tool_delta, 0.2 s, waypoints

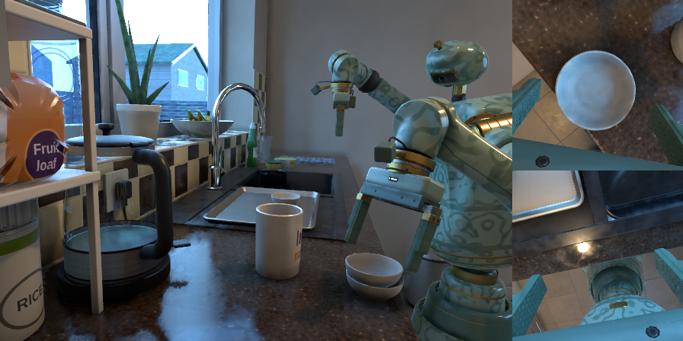R 269 48 1132, 0 100 0, 21 0 98, 110. L 197 200 514, -32 93 -18, -47 1 88, 110. Camera 267, 0 16 99, 100 -3 0

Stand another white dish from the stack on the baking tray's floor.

R500500500 L503499517500500500500
